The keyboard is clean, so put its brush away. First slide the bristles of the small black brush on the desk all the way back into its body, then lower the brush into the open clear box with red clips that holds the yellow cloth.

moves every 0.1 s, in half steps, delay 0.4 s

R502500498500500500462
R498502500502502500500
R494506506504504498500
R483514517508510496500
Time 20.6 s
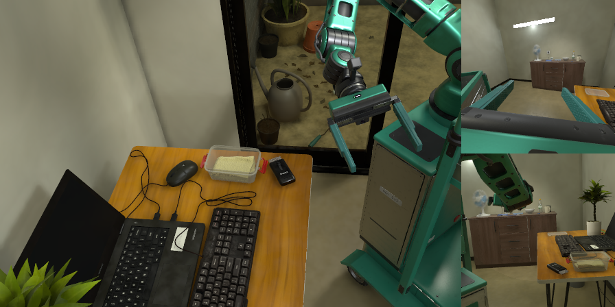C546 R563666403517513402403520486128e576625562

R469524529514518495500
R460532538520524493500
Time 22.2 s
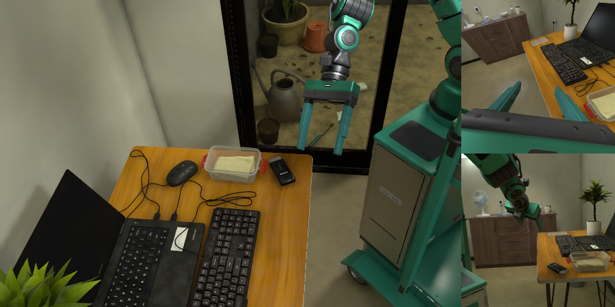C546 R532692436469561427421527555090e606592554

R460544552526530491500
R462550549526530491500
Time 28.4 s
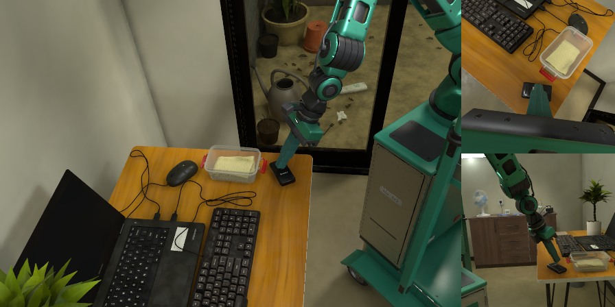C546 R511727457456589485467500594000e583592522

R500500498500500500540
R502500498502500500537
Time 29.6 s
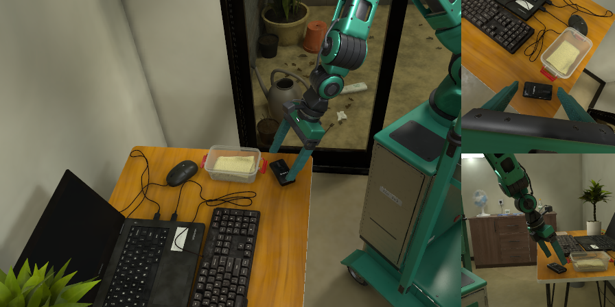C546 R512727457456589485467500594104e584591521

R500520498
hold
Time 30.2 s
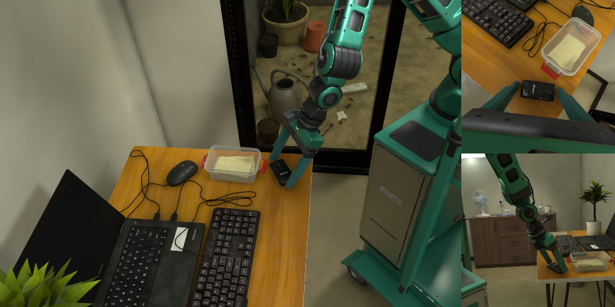C546 R511735457457589485467500594104e578596522

hold
hold
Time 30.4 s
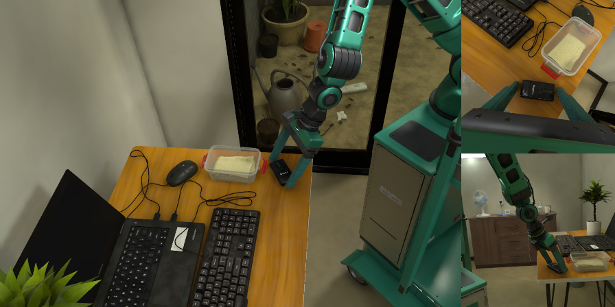C546 R511735457457589485467500594104e578596522

hold
hold
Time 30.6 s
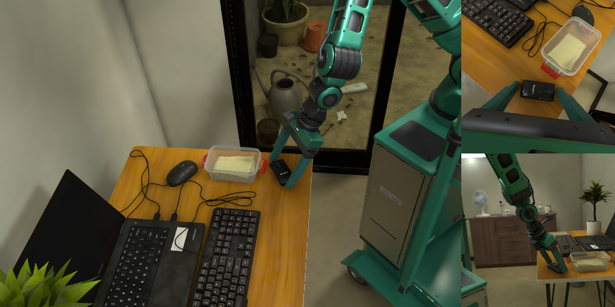C546 R511735457457589485467500594104e578596522

hold
hold
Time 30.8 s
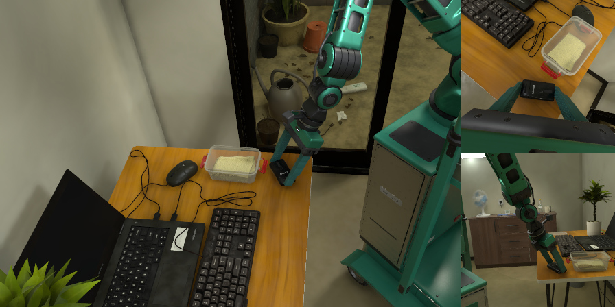C546 R511735457457589485467500594085e578596522

R504492498
R506484496
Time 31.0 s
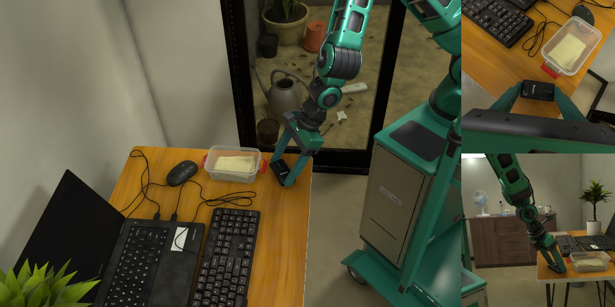C546 R511735457457589485467500594085e578596522

R510466496
R512450496
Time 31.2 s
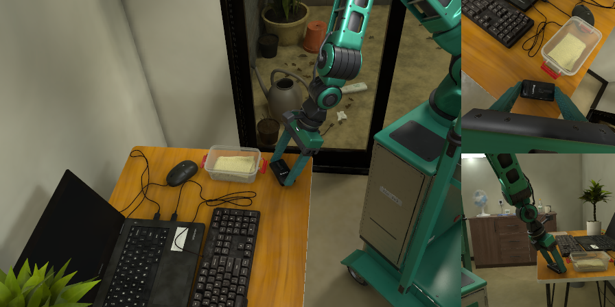C546 R511735457457589485467500594085e578596522

R512430496500498500500e549468518
R504426496500494500500
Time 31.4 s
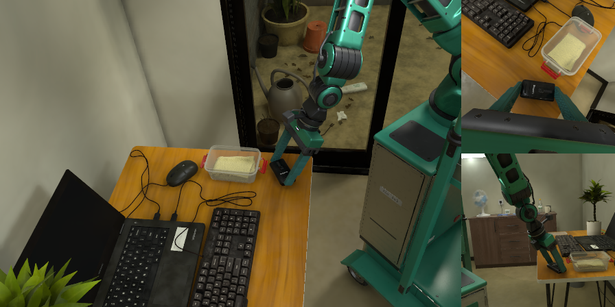C546 R512734457456589485467500594085e579595521

R488434500500488500500
R472448501500482500500
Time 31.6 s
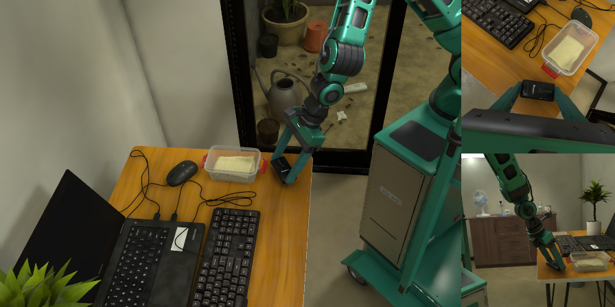C546 R512730457456589484467500594085e580594521

R456468504500474500500
R444478504500466500500
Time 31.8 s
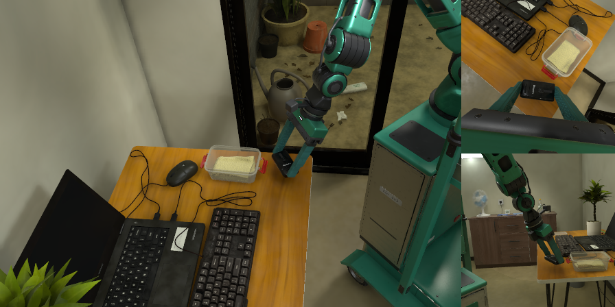C546 R513721457457589484465500594085e589587521

R436488507500464500500
R434490507500462500500
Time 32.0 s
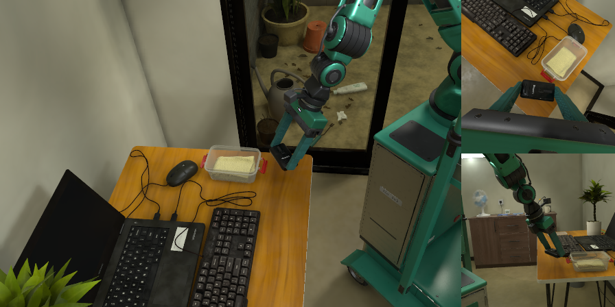C546 R511716457458589481460500592085e593585523

R432496507500462500500
R432500507500462500500
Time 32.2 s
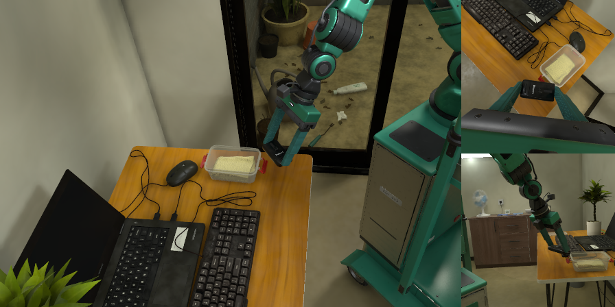C546 R507714458459589478452500588085e593586524

R436502507500464502500
R438504508500464502500
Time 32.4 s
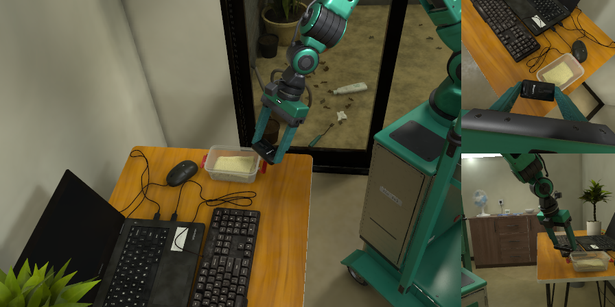C546 R500713458463589473441500581085e590589528

R446504506498468502500
R454504506498474500500
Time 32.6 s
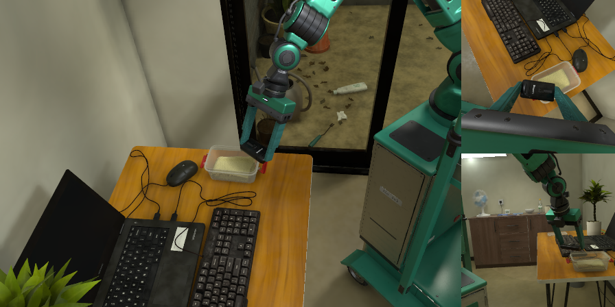C546 R493713459468589468430500571085e586592530

R466502505500482500500
R478500501502488500500
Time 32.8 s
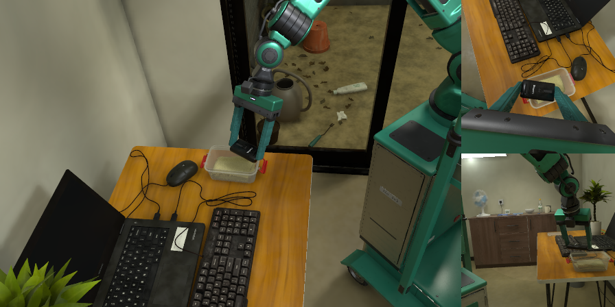C546 R486713460472589464421500562085e582597532

hold
R498500498500498502500
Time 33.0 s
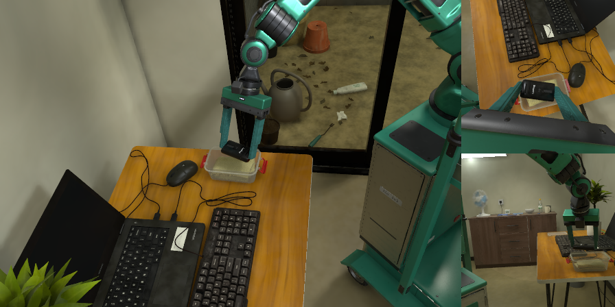C546 R480713461476589460415500552085e577601533

hold
hold
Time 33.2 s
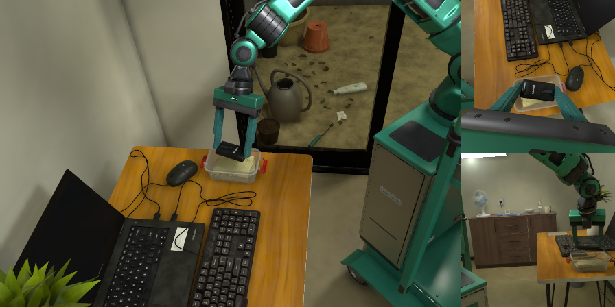C546 R477714462479589459412500547085e574604532

R500506496
R500518496
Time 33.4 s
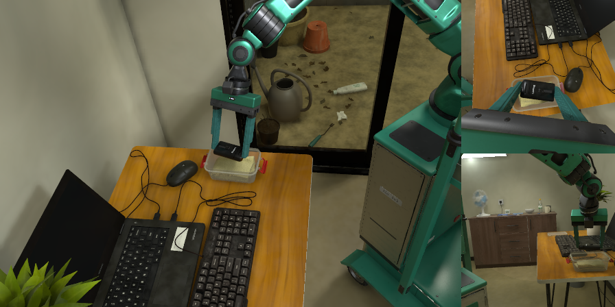C546 R476714462479589459411500546085e573605532

R500536498500498498500
R500544498
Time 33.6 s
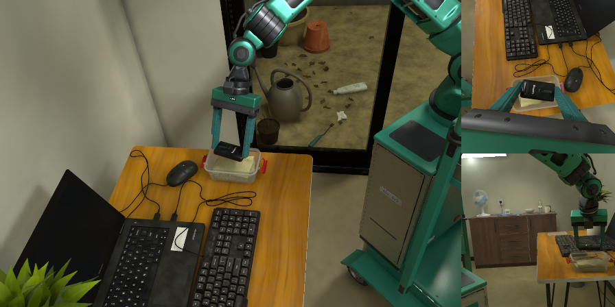C546 R476714462478589459411500546085e573605532

R500548498
R502542498
